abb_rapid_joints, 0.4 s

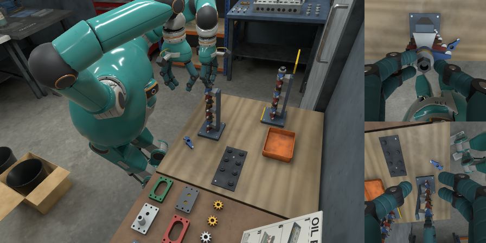R joints 28 140 29 110 -34 95 67, 330 -252 382, 1 0 -100, -91 41 -1, 34, tips 0 -26 146, 12 25 147, -12 25 147. L joints 136 33 -73 89 -66 96 -24, 410 -72 281, 0 0 -100, -38 -93 0, 22, tips 0 20 145, 12 -19 146, -12 -19 147. Torso joints 405. Base. Camera 431 -844 780, -14 72 -68, 99 9 -10
T_ROB_R: MoveAbsJ [28.4,140.4,28.7,109.9,-33.5,94.7,66.5], vmax, fine, tool0;
T_ROB_R: g_MoveTo 33.7;
T_ROB_R: Set_thumb [0.0,-26.1,145.6];
T_ROB_R: Set_index [11.5,24.7,146.6];
T_ROB_R: Set_middle [-11.5,24.7,146.6];
T_ROB_L: MoveAbsJ [135.8,33.3,-73.4,89.3,-65.9,95.8,-24.0], vmax, fine, tool0;
T_ROB_L: g_MoveTo 21.8;
T_ROB_L: Set_thumb [0.0,19.8,145.3];
T_ROB_L: Set_index [11.5,-18.7,146.2];
T_ROB_L: Set_middle [-11.5,-19.5,146.7];
Set_torso [405.1];
Set_base [0.0,0.0,0.0];

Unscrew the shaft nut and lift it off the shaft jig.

T_ROB_R: g_MoveTo 34.1;
T_ROB_R: Set_thumb [0.0,-26.4,145.6];
T_ROB_R: Set_index [11.5,25.0,146.7];
T_ROB_R: Set_middle [-11.5,25.0,146.7];
T_ROB_L: MoveAbsJ [131.2,31.8,-67.2,89.3,-69.8,100.3,-75.7], vmax, fine, tool0;
T_ROB_L: g_MoveTo 21.7;
T_ROB_L: Set_thumb [0.0,19.6,145.2];
T_ROB_L: Set_index [11.5,-18.8,146.2];
T_ROB_L: Set_middle [-11.5,-19.9,146.7];
